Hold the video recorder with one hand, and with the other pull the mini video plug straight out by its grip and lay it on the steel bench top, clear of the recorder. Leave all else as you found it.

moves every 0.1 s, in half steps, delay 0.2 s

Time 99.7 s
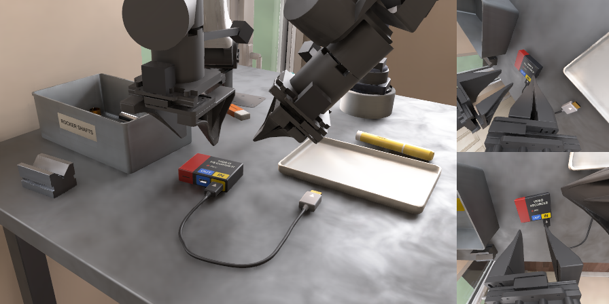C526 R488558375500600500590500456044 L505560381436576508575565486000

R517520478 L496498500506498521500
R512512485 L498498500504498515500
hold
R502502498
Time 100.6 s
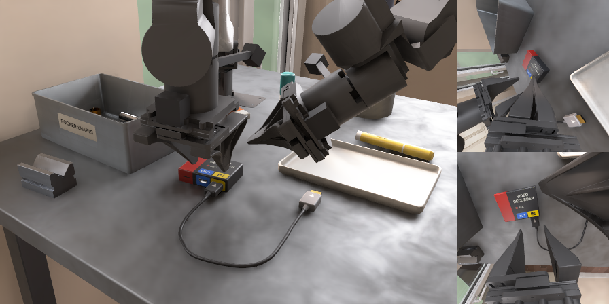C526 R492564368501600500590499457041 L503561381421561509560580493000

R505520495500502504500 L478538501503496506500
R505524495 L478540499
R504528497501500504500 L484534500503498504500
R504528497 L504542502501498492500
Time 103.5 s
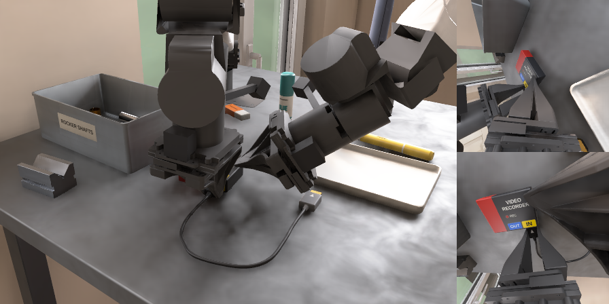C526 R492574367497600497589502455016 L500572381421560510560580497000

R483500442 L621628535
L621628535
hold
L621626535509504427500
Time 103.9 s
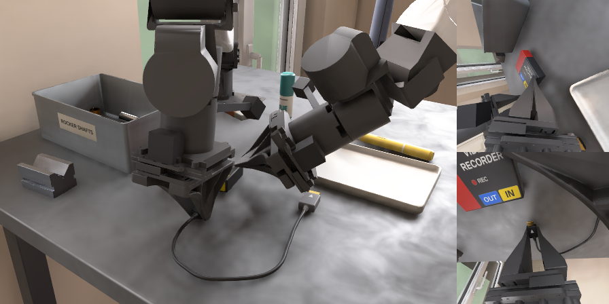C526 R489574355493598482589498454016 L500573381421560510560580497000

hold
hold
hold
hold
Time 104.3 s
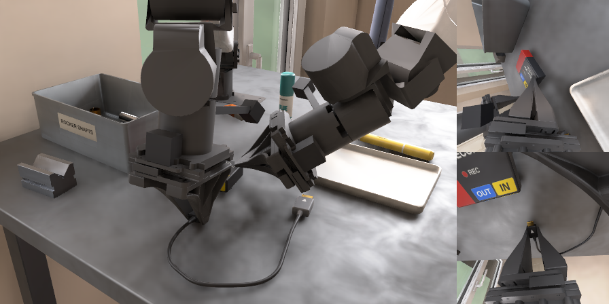C526 R488574353492598480589498454016 L500573381421560510560580497000

hold
R494502499508498499500 L611618532508504433500
R491502505521498494500 L598606526508502438500
R491502509529498491500 L580590522504502448500
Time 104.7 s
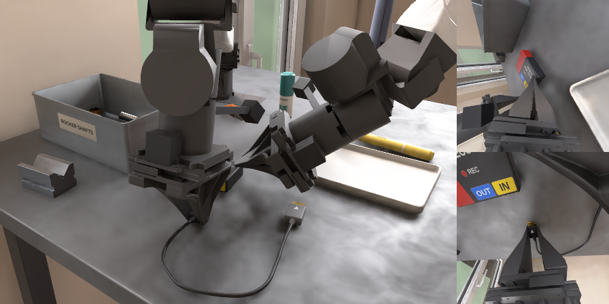C526 R488574353492598480589498454016 L500572381421560510560580497000

R495504511531498490500 L563574516503502458500
R497508512523498493500 L545556510502500470500
R498514514 L530542504501500478500
L520534500500500482500
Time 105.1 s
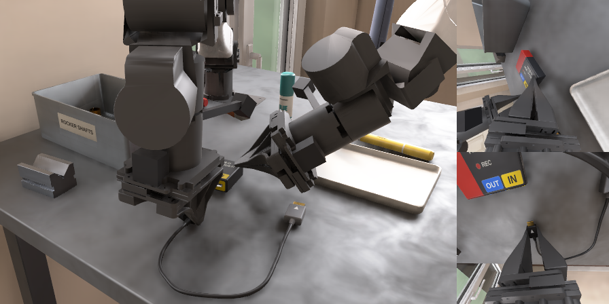C526 R487574353497600494589500455016 L499570381419558509558581497000

L516530500500498484500
L518530500498498486500
R497508508 L518530500
hold
hold
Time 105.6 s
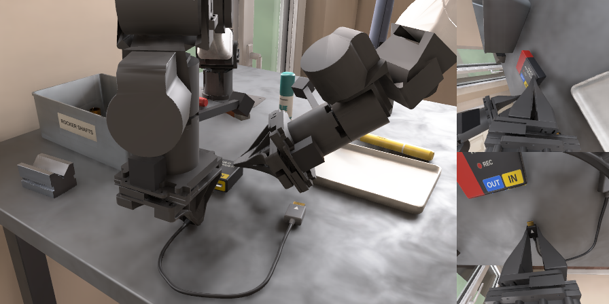C526 R487575354499600497589500455016 L498569381418557509557582497000

R500500500500500500500
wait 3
R500502502500500500518
hold
R500502500
hold
R502500498500500500500
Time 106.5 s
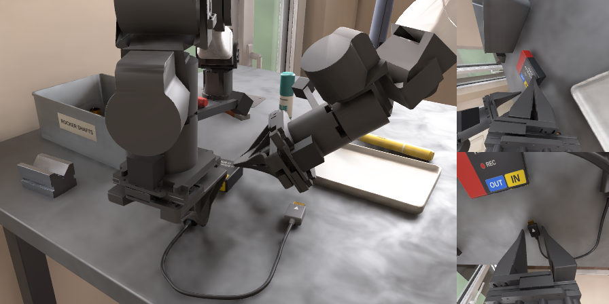C526 R487574354498600497589500455033 L498569381418557509557582496000

R498492502502500502500 L518518500500498486500
R493478507 L520502500499498488500
R486458516498500502500 L531480498499500492500
R477442527496498503500 L539458495496500498500
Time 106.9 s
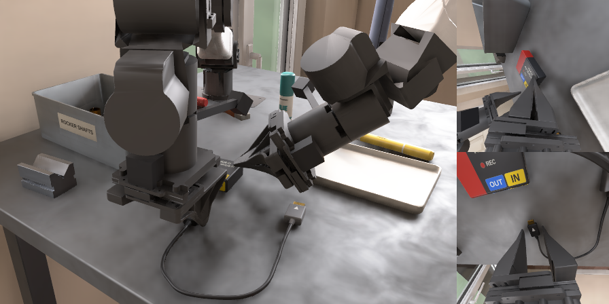C526 R486574354498600498589501455034 L498569381419557509557582497000

R461432538491498505500 L551448494498500502500
R449438542491500505500 L565454492500500504534
R453452539492500503500 L563468494500500504500
R464470530 L547480498500502504500
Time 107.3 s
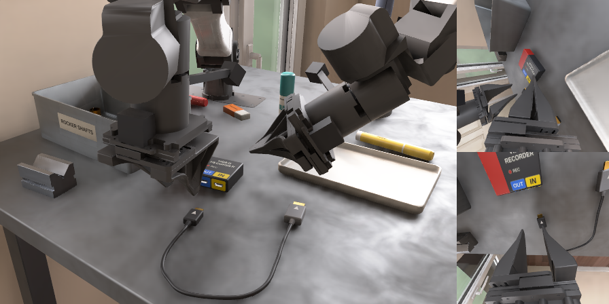C526 R482565359496600496590502456034 L505563380420559508559581496000

R478484517 L528490499
R491494509498500502500
hold
hold
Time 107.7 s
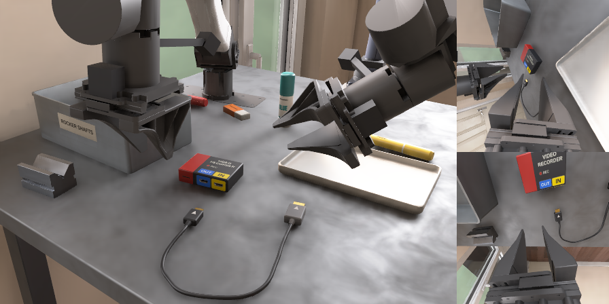C526 R475558365495600492589501455034 L514558379418557509557582496034

R498498498500500500500
L502500500
hold
hold
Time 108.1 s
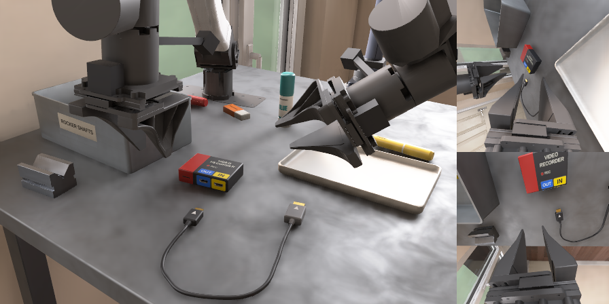C526 R475557365494599491589501455034 L514558379418557509557582496034

hold
hold
hold
hold
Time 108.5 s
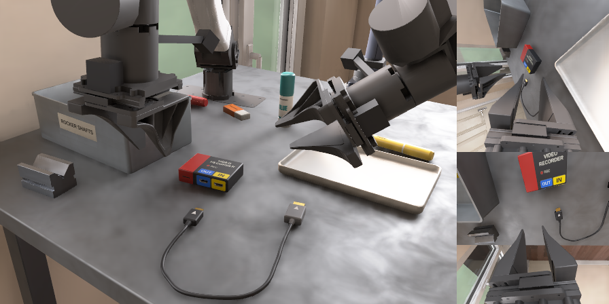C526 R475557365494599491589501455034 L514558379418557509557582496034

hold
hold
hold
hold
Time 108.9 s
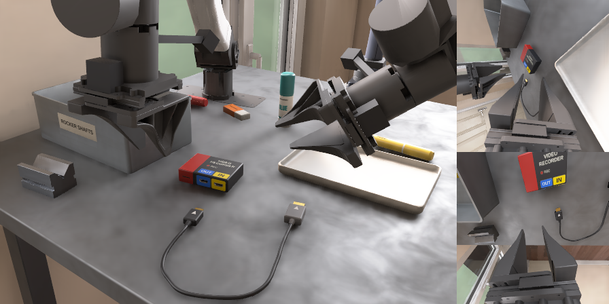C526 R475557365494599491589501455034 L514558379418557509557582496034

done
